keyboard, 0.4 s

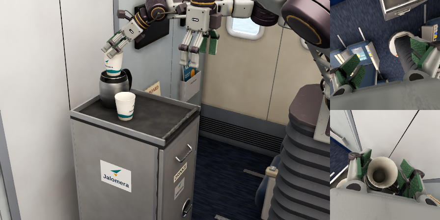R -188 470 1379, -73 68 8, 11 1 99, 72. L 103 362 990, 0 100 0, 48 0 88, 112. Camera 1710, 1 47 88, 100 -3 0

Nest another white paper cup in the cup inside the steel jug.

R> f61 x1
